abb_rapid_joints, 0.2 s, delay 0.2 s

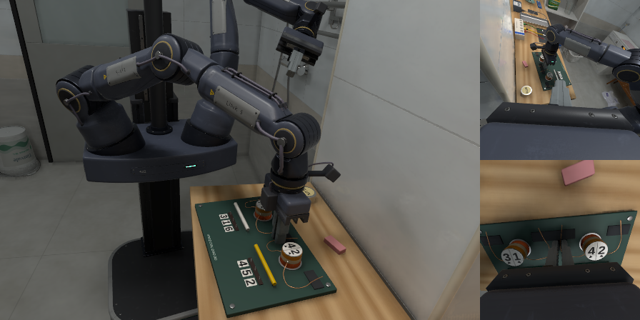R joints -45 82 -33 37 17 76 124, 561 157 22, 0 0 -100, 100 -7 0, 6. L joints 32 -28 -10 122 42 71 101, 308 286 303, 66 -55 -52, -47 -83 29, 0. Torso joints 499. Camera 974 -121 438, -82 35 -45, 36 93 7
T_ROB_R: MoveAbsJ [-44.7,82.4,-32.7,37.1,16.6,75.7,124.3], vmax, fine, tool0;
T_ROB_R: g_MoveTo 6.0;
T_ROB_L: MoveAbsJ [32.0,-28.3,-10.2,122.0,41.6,71.0,101.3], vmax, fine, tool0;
T_ROB_L: g_MoveTo 0.0;
Set_torso [499.4];

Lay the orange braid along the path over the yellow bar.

T_ROB_R: MoveAbsJ [-44.6,82.3,-32.4,36.7,16.3,76.3,122.5], vmax, fine, tool0;
T_ROB_R: g_MoveTo 0.1;
